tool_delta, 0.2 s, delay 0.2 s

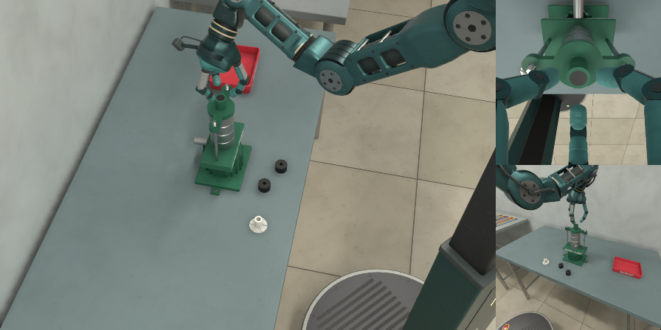R -64 1071 1043, 0 100 0, 68 0 74, 41, tips 0 -29 153, 25 14 153, -25 14 152. Base. Camera 1363, 0 79 61, 100 0 0

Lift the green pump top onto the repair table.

R500500518500500500499t500500500i500500500m500500500 B500500500
